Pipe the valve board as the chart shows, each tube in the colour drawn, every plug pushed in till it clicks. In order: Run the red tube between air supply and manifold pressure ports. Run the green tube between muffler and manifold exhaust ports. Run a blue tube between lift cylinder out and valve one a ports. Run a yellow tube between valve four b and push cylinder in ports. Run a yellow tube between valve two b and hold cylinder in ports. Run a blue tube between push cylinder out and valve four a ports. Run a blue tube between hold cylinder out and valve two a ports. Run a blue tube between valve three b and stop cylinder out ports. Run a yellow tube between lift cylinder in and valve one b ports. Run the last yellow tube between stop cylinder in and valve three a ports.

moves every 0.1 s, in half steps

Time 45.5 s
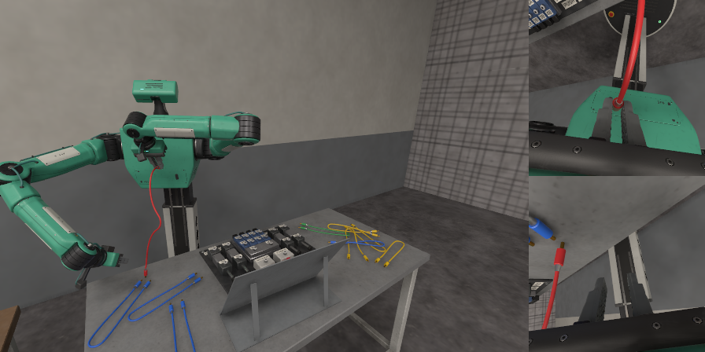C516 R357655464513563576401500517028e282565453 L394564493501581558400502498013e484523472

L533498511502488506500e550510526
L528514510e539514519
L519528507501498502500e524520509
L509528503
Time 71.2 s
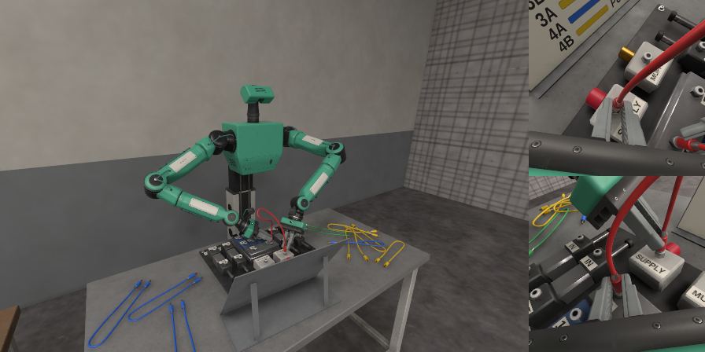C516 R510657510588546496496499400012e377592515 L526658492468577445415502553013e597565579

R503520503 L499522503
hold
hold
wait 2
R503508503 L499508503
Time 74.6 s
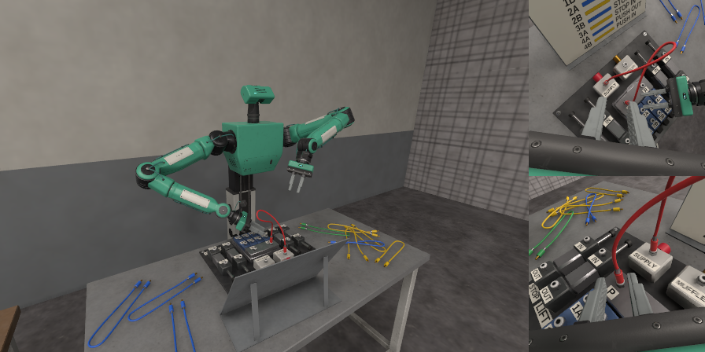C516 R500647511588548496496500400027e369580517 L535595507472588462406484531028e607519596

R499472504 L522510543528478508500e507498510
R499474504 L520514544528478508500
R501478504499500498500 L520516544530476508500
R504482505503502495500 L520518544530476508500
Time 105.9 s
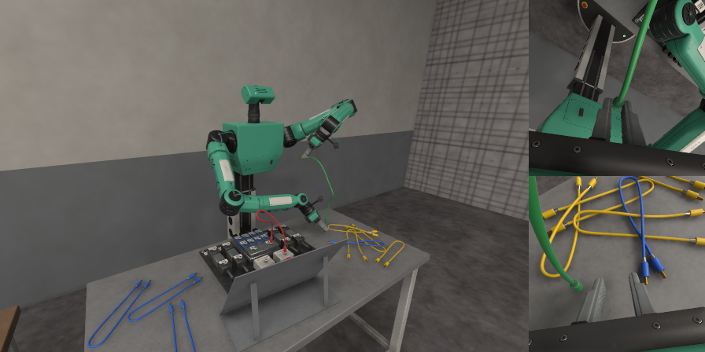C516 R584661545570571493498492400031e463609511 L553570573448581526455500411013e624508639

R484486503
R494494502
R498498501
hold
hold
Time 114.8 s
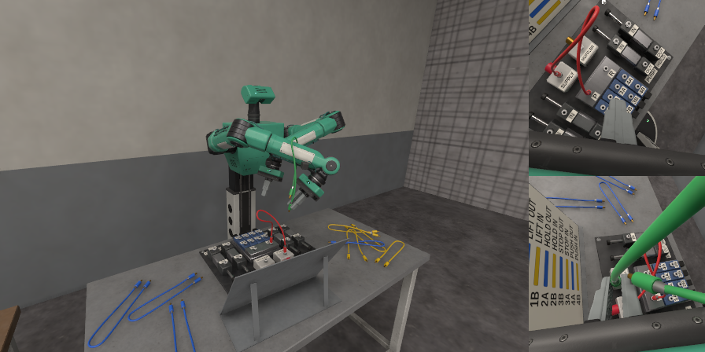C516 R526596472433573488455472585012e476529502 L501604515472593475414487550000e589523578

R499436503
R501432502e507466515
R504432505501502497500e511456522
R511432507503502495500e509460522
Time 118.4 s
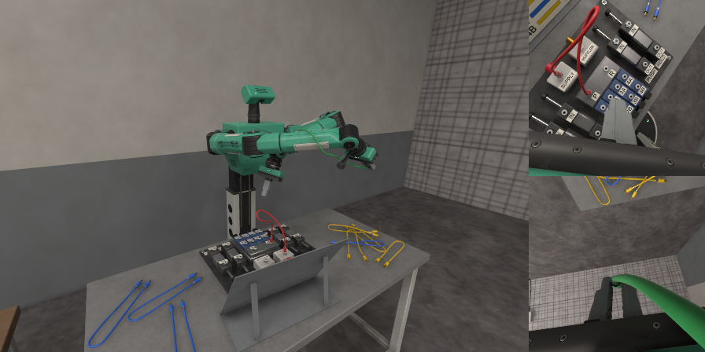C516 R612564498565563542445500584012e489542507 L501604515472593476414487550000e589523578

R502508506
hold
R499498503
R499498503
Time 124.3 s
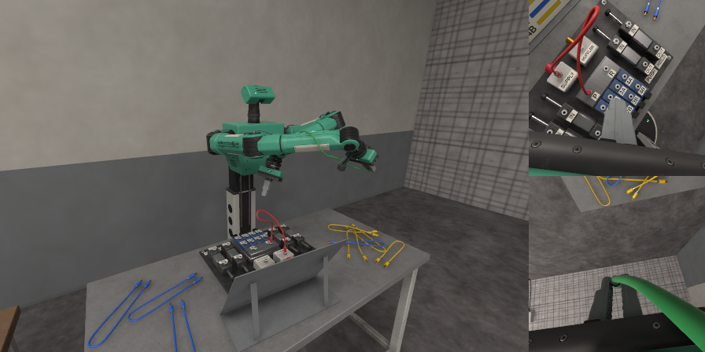C516 R612565498565563542445500584012e490543507 L501604515472593475414487550000e589523578

hold
hold
hold
hold
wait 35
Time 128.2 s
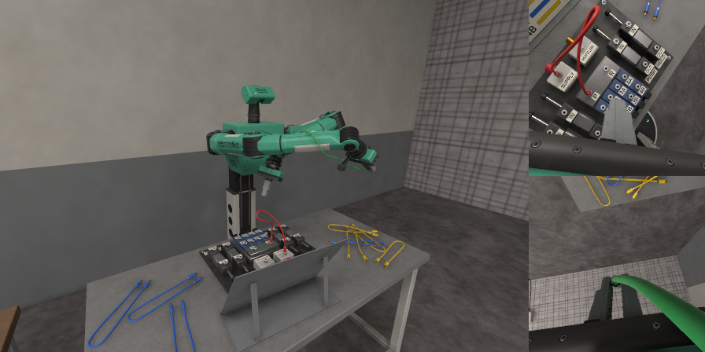C516 R612565498565563542445500584012e490543507 L501604515472593475414487550000e589523578

hold
hold
hold
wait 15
L499498503500500500532
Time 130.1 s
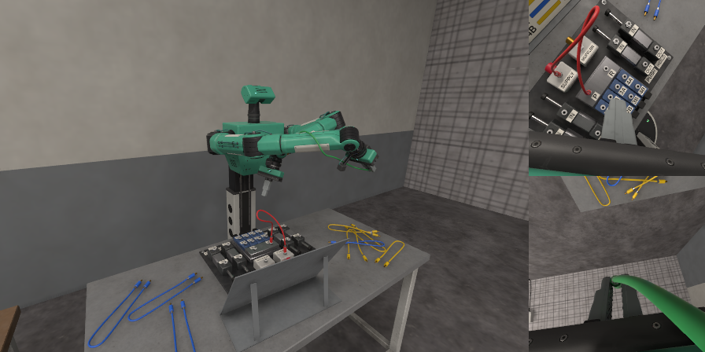C516 R612565498565563542445500584012e490543507 L501604515472593475414487550000e589523578

hold
hold
hold
L501498504
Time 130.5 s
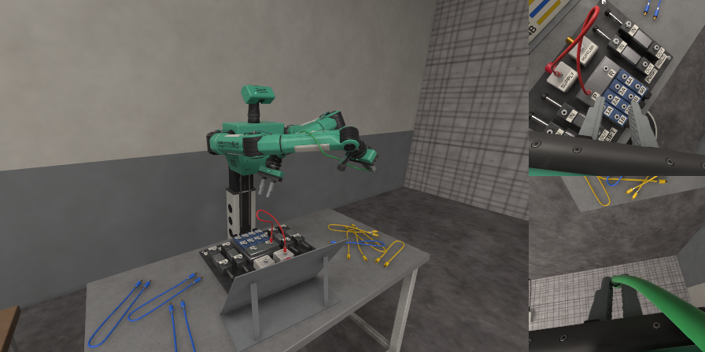C516 R612565498565563542445500584012e490543507 L501604515472593476414487550032e589523578

L516494505495498497500
L538490507488494495500
L564482509481490493500
L582480514476486491500
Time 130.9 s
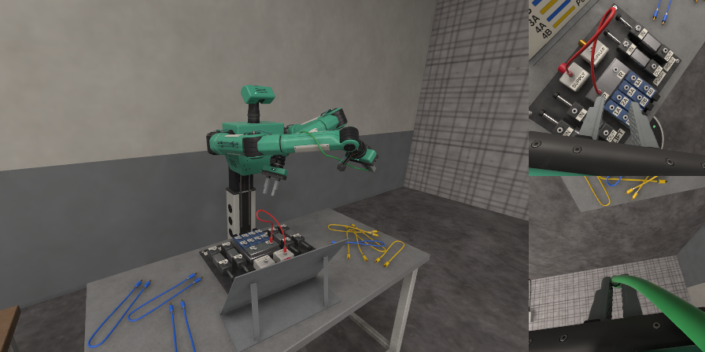C516 R612565498565563542445500584012e490543507 L509602516476591467412493547032e593518583

L595480516472484490500
L602486518472484490500e552470565
L604498518474482491500
L603510516477482495500
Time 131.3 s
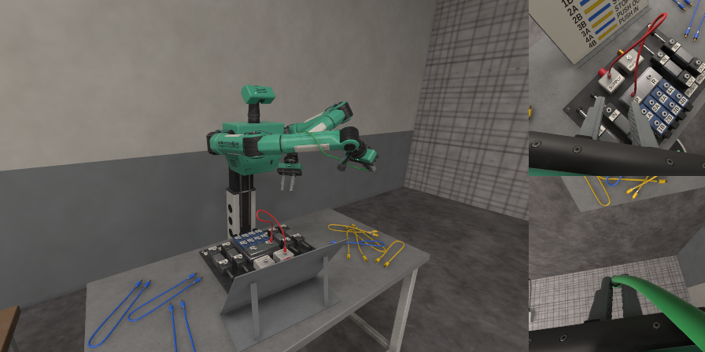C516 R612565498565563542445500584012e490543507 L530599520487584447407508536032e605512597

L602522512480482496500
L599532507483484499500
L589546497485484500500
L584556486490482503500
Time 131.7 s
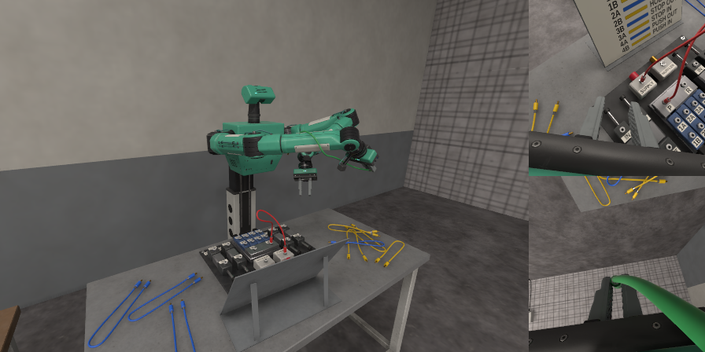C516 R613565498565563542445500584012e490543507 L552607521495576435403513522032e618523608

L576562476495482504500e529562514
L573566471497482505500e521560506
L571568472499482509500e516560503
L569568474501482510500e514558504
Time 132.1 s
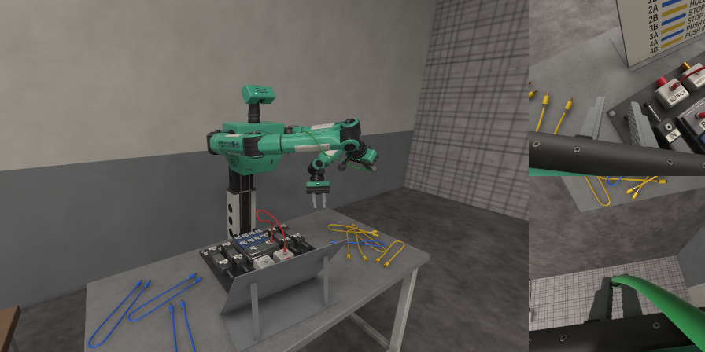C516 R613565498565563542445500584012e490542507 L569621515501574433401509509032e624536611

L569568474505482509500e508548498
L569568472507484508500e501542491
L555566468505486509500e494540481
L539562465504490507500
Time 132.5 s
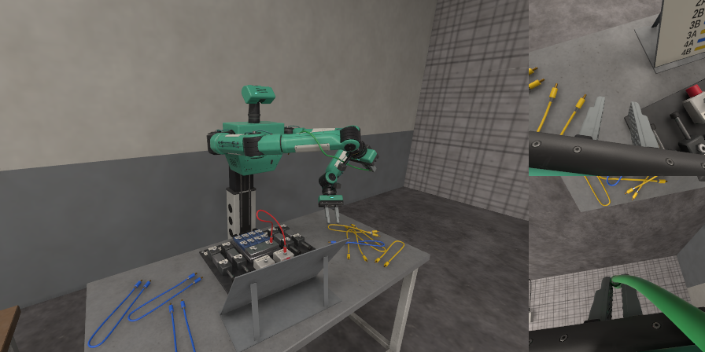C516 R613566498565564542445500584012e490543507 L583637509503577436400501497032e625546610

L520550469503494503500
L505534475
L498518486
hold
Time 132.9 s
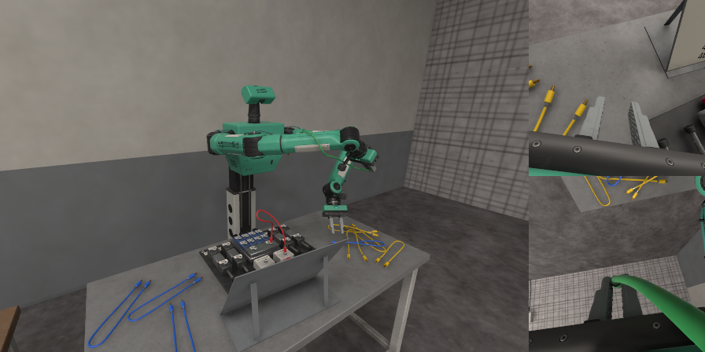C516 R613565498565563542445500584012e490543507 L587645503503578437400500495032e622551605

hold
hold
hold
hold
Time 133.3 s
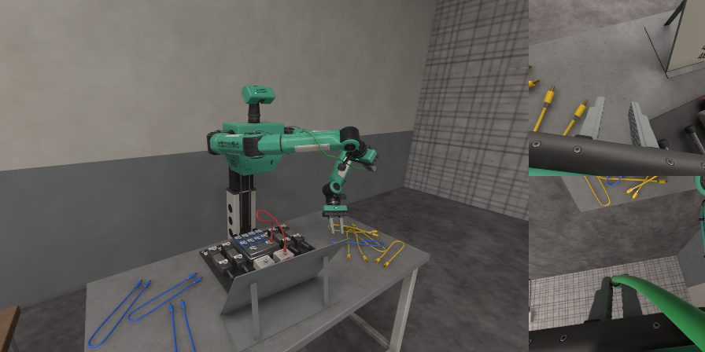C516 R613565498565563542445500584012e490543507 L586645503503578437400500495032e622551605

L496498501
L494498500
hold
hold
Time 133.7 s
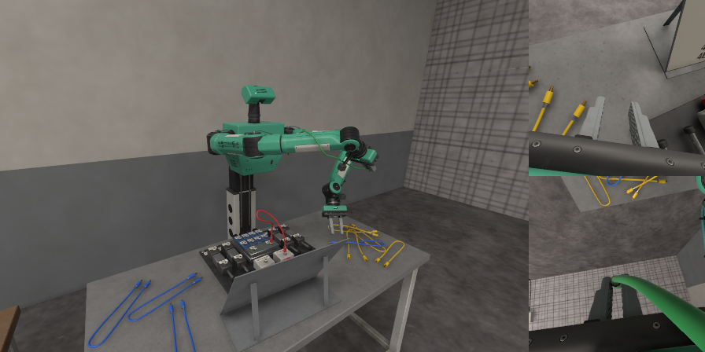C516 R613565498565563542445500584012e490543507 L586645502503578437400500495032e622551605

hold
hold
hold
hold
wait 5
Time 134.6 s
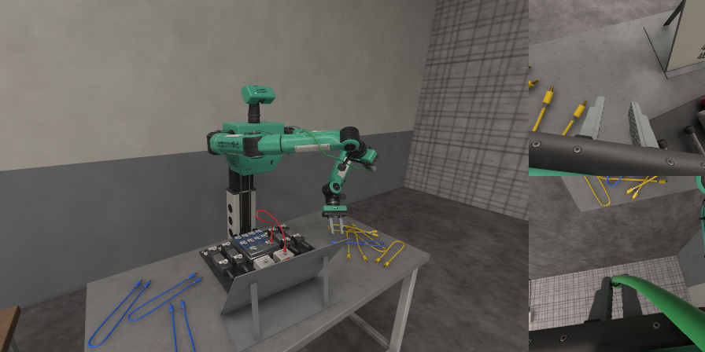C516 R613565498565563542445500584012e490543507 L586645502503578437400500495032e622551605

hold
hold
hold
hold
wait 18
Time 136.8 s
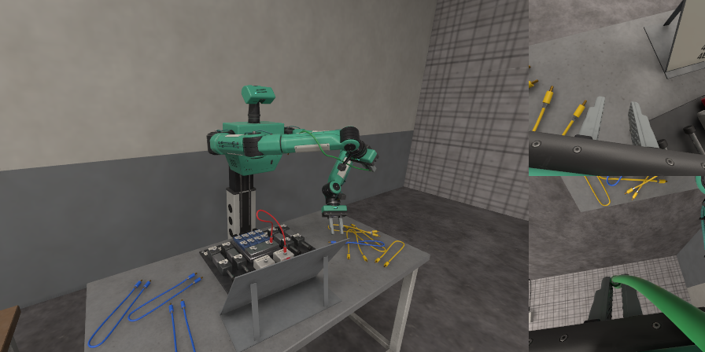C516 R613565498565563542445500584012e490543507 L586645502503578437400500495032e622551605

hold
hold
hold
hold
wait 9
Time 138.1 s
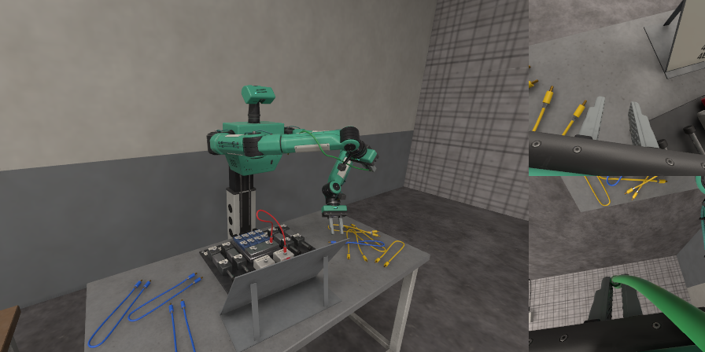C516 R613565498565563542445500584012e490543507 L586645502503578437400500495032e622551605

hold
hold
hold
hold
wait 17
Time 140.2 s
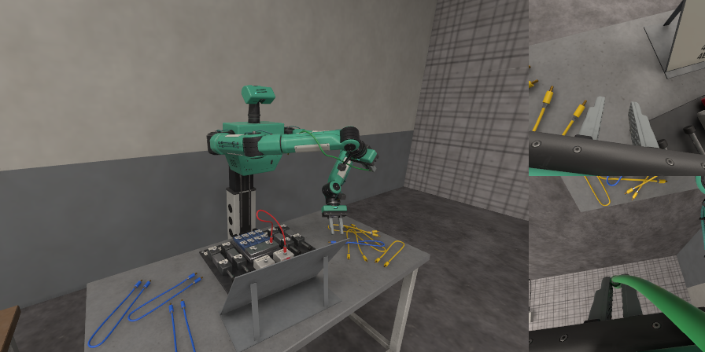C516 R613565498565563542445500584012e490543507 L586645502503578437400500495032e622551605

hold
hold
hold
hold
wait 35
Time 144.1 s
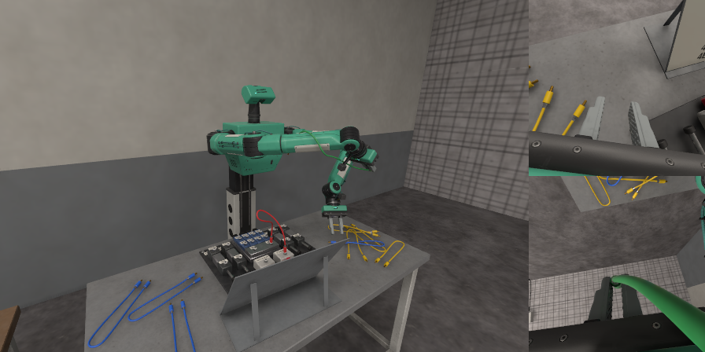C516 R613565498565563542445500584012e490543507 L586645502503578437400500495032e622551605

hold
hold
hold
hold
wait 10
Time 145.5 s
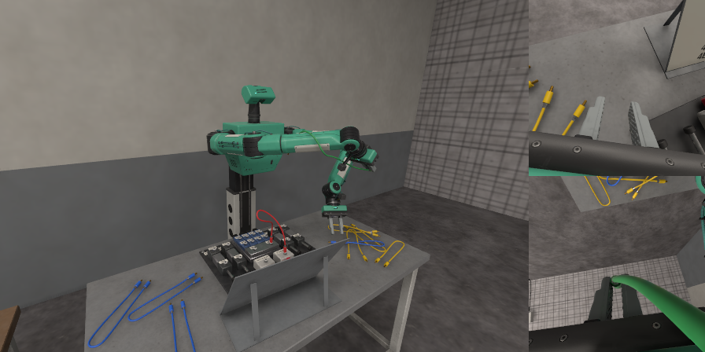C516 R613565498565563542445500584012e490543507 L586645502503578437400500495032e622551605

hold
hold
hold
hold
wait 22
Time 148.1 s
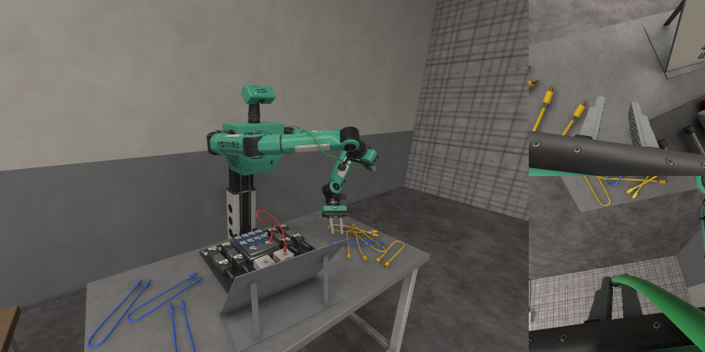C516 R613565498565563542445500584012e490543507 L586645502503578437400500495032e622551605

hold
hold
hold
hold
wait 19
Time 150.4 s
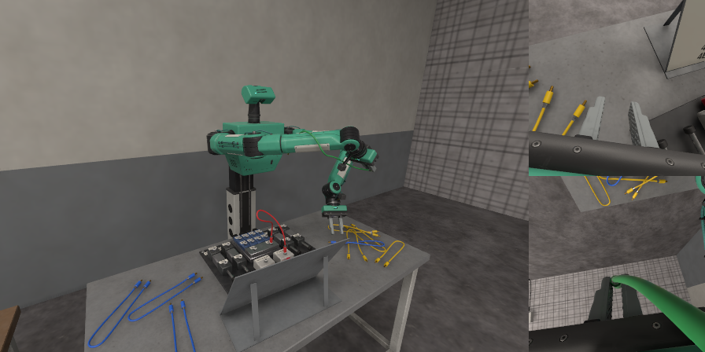C516 R613565498565563542445500584012e490543507 L586645502503578437400500495032e622551605

hold
hold
hold
hold
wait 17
